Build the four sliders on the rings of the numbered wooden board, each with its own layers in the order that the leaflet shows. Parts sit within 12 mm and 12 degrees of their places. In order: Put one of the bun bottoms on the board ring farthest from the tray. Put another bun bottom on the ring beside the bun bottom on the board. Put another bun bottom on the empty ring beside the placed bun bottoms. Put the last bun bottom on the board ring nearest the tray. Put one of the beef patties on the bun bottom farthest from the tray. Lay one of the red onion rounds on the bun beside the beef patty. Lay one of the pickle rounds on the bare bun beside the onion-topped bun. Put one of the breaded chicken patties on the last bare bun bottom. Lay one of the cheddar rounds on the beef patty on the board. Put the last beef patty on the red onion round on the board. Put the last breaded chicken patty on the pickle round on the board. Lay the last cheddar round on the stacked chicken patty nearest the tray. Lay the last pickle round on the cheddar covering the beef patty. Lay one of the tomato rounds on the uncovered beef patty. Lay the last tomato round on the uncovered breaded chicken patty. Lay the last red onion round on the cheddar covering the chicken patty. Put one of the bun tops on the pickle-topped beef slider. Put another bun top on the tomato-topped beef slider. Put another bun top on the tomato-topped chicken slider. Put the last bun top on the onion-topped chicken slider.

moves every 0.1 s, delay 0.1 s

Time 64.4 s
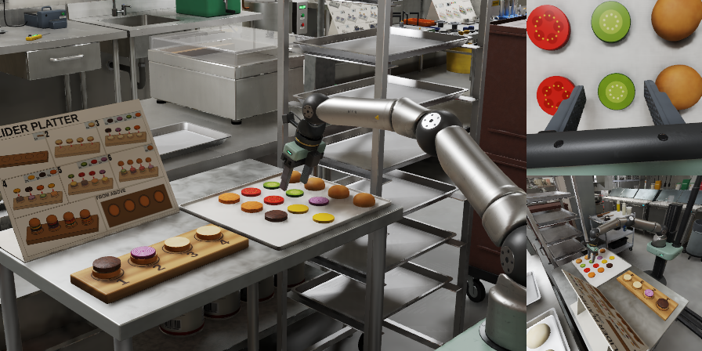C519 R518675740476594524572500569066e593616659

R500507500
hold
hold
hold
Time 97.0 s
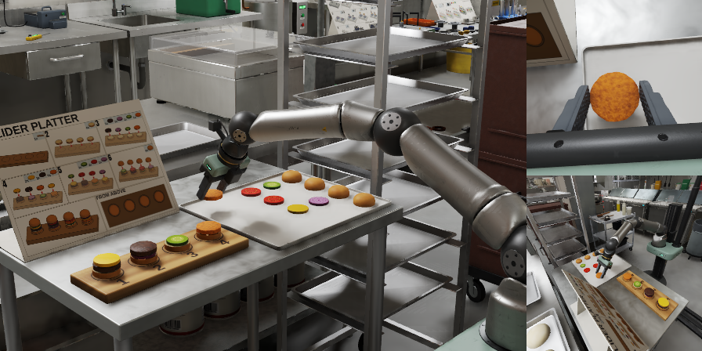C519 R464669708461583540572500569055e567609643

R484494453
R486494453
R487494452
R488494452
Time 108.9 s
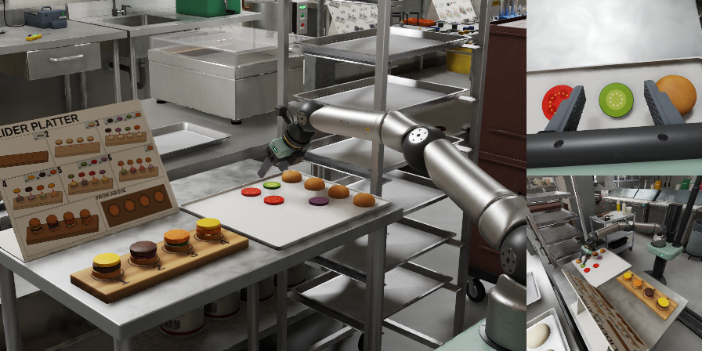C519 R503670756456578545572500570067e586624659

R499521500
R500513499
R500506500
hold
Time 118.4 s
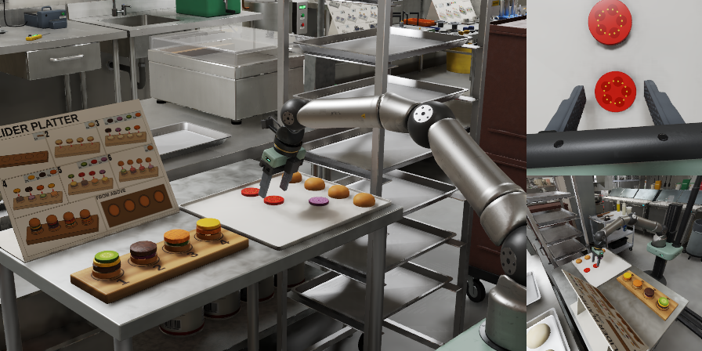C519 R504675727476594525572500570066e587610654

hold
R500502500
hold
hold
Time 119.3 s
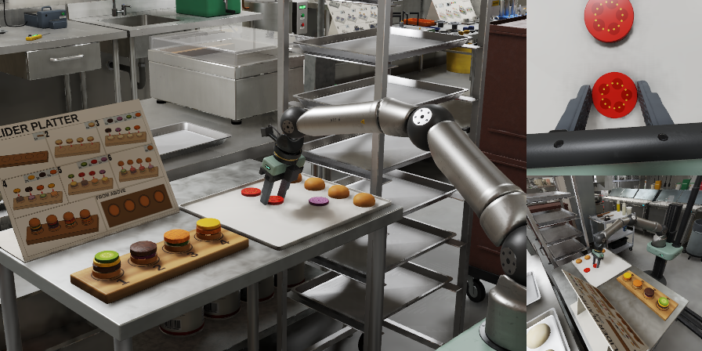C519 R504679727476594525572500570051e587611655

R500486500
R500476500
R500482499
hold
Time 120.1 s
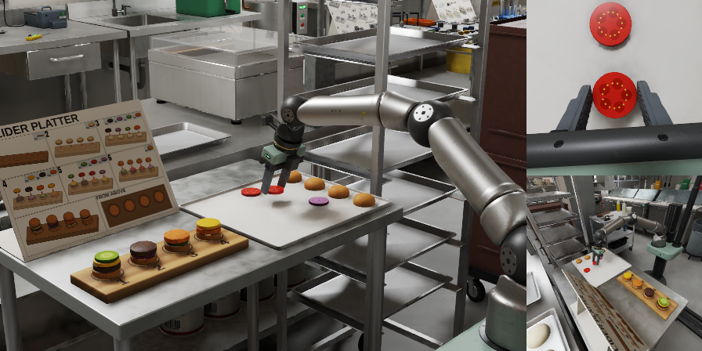C519 R504672727476594525572500570051e587609654

R491486487
R483487475
R475491465
R470494459
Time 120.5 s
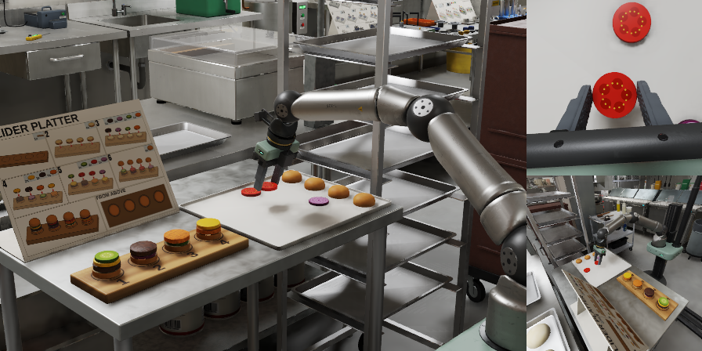C519 R499667719476594525572500570051e586605651

R469496456e483485483
R469496455
R468496456
R468496456
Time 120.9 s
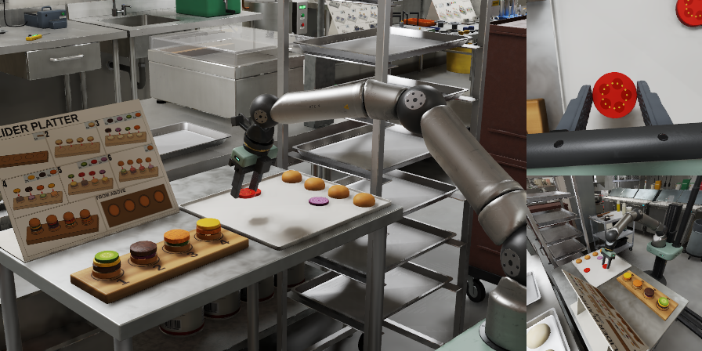C519 R485665699476594525572500570051e579599644

R468497455
R469496455499499500500
R469496456
R468496456
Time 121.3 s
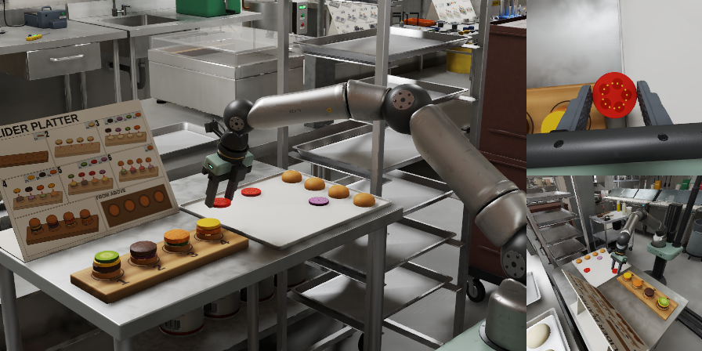C519 R471664680476594524571500570051e571596636

R468496455
R468497455
R469496455
R468496456
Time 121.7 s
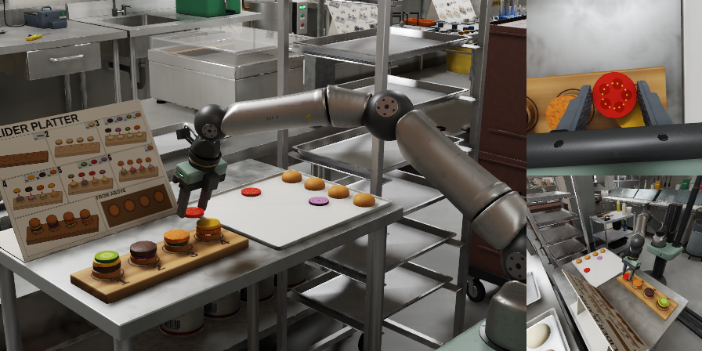C519 R456662660476594524571500570051e560598628

R468496456
R469497456
R470498457
R473505463
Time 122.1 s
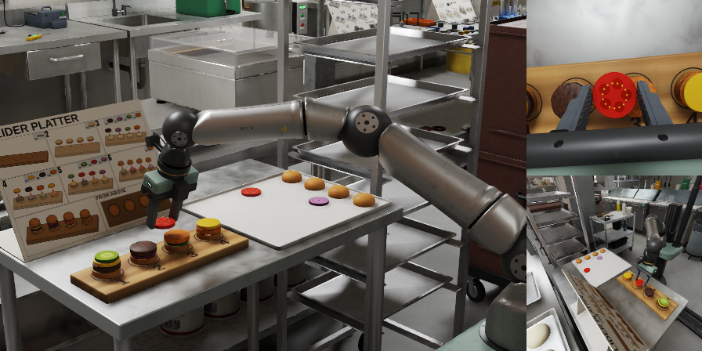C519 R443660640476594524571500570051e548602617

R479512471
R489515484
R496513494
R499507499
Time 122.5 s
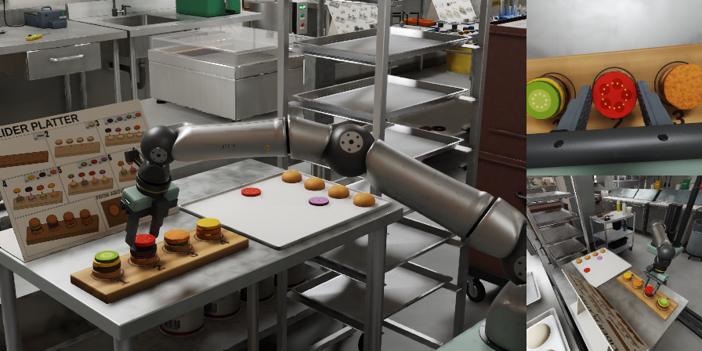C519 R435665630476594524571500570051e539610608

hold
hold
hold
R500500500500500500516
hold
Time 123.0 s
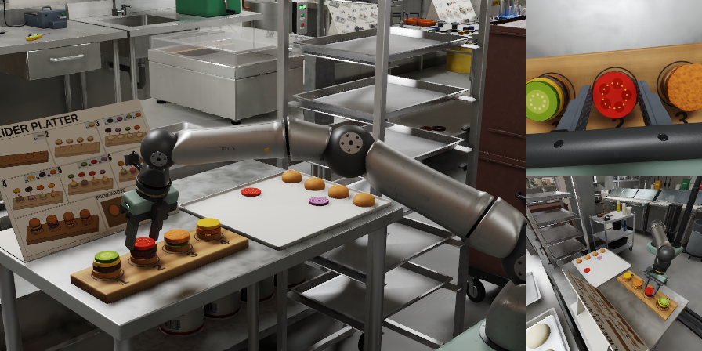C519 R435666630476594524571500570051e539610608

hold
hold
R500494501
R501484502
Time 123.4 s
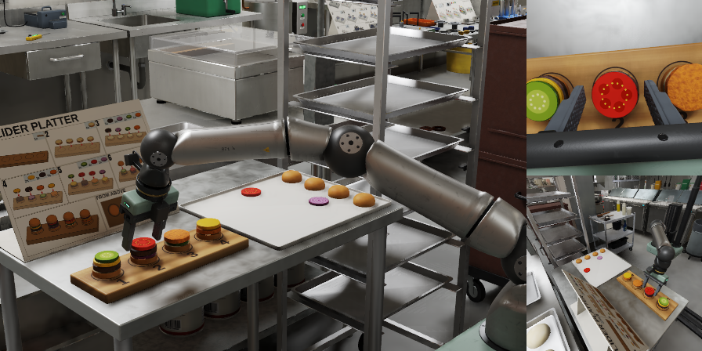C519 R435666630476594524571500570067e539610608

R505478510
R511478523501500501500
R516485535
R520496542502500501500
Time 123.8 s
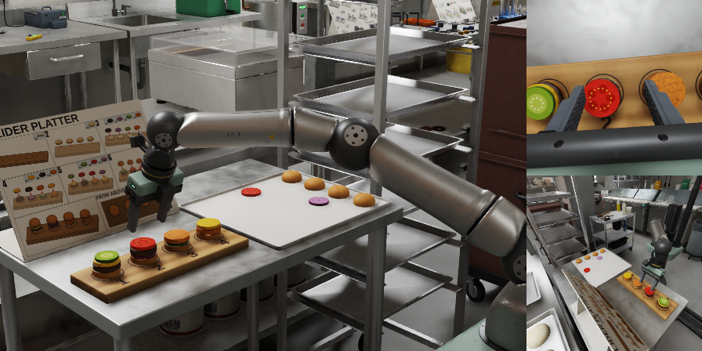C519 R438657637475594525571500570067e542607610

R521504545502500502500
R523506546502500502500
R523505546502500502500
R522506546502500502500e521492520
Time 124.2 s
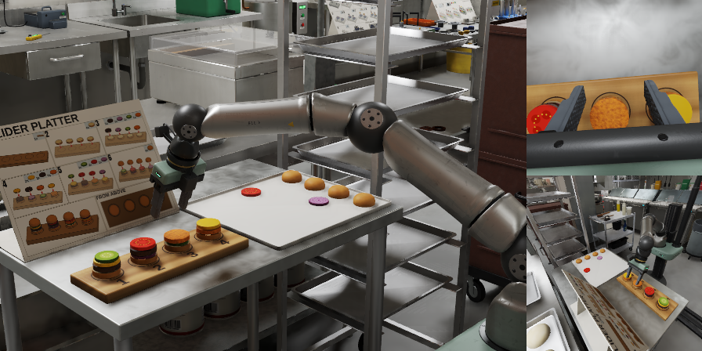C519 R448659656473592528571500570067e551602621

R522505547503500503500
R522505546503500503500
R522506546502500502500
R522506546502500502500
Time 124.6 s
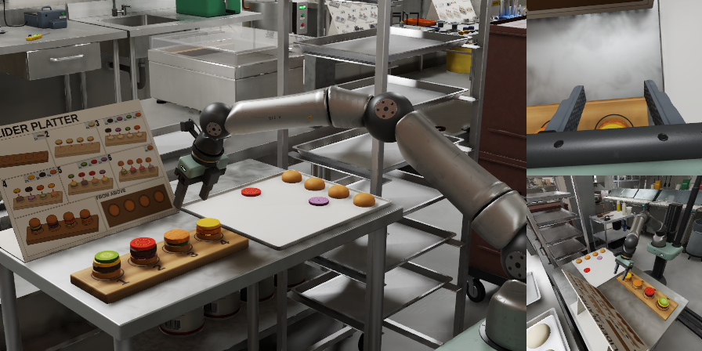C519 R458661677469590531571500570067e561599630

R522505546503501503500
R522505546503501503500
R522505546503500503500
R522505546503500503500
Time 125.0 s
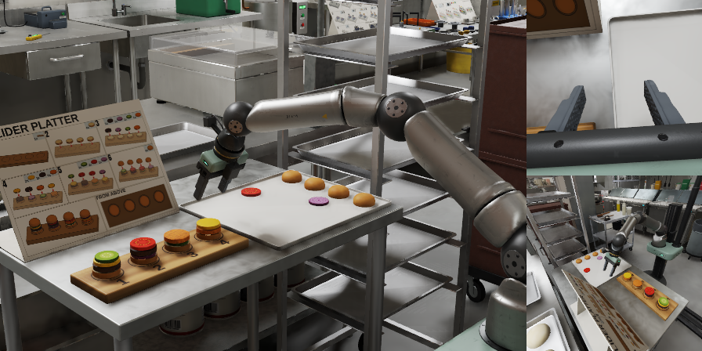C519 R467664697466587535572500570067e568601638

R522505546503500502500
R522506546503500502500
R522506546502500503500
R522505546502500502500
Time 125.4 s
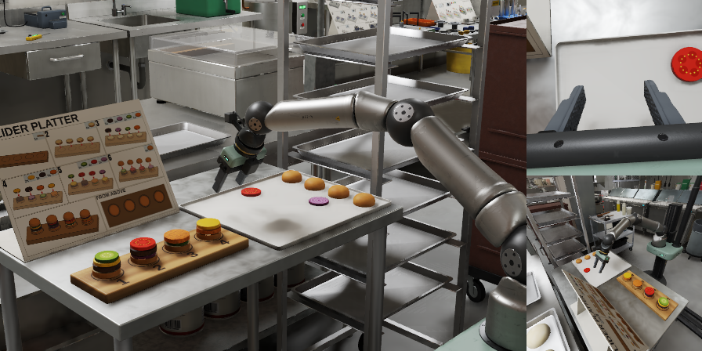C519 R477666718463585538572500570067e575606646

R521506544502501502500
R520506541502501502500
R517506534
R512508525
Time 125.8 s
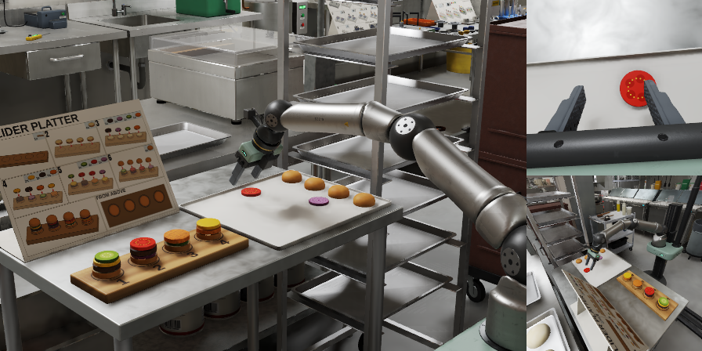C519 R487668737461582541572500569067e577616652

R507506515501500501500
R503503507
R501500502
hold
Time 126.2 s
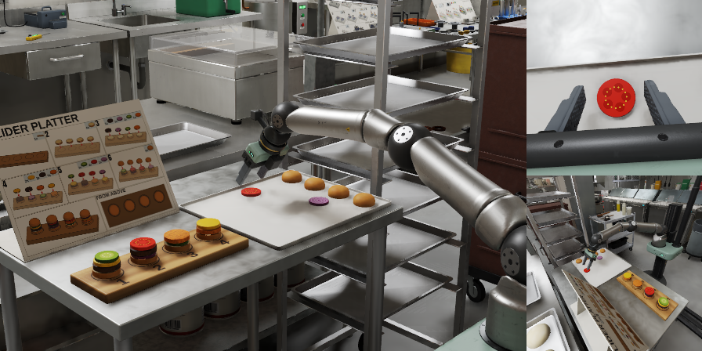C519 R489670742460582541572500569067e577622654

hold
hold
R500510500
R500520501
R500521501
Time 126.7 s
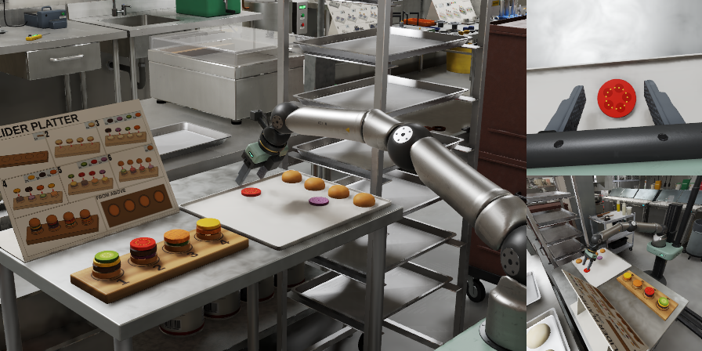C519 R489672742460582541572500569067e577622654

R500514500
R500507499
hold
hold
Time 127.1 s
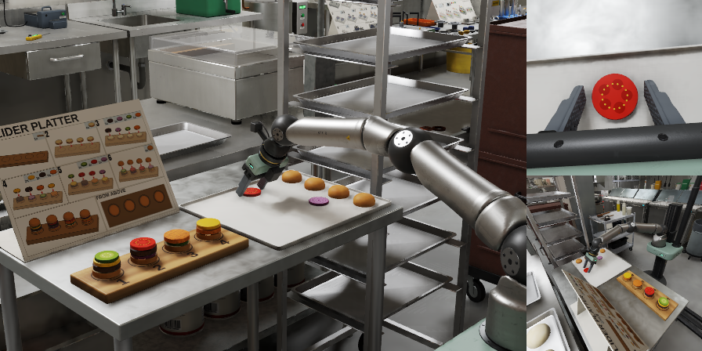C519 R489679742460582541572500569067e578624655

hold
R500500500500500500484
hold
hold
